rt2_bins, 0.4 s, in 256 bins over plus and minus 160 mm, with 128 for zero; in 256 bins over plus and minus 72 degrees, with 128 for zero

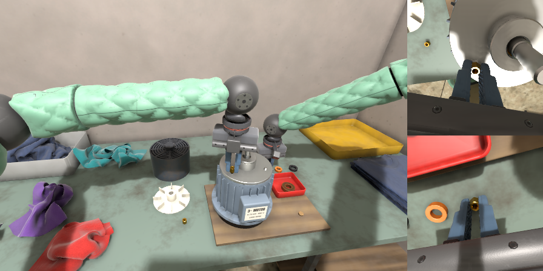R 668 -523 17, 0 0 -100, 24 97 0, 12. L 526 -270 210, 0 0 -100, -57 -82 0, 12. Camera 147 -40 567, 81 -31 -50, -36 -93 0

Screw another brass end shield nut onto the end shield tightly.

0 128 128 128 128 128 128 255 128 128 128 128 128 96 193
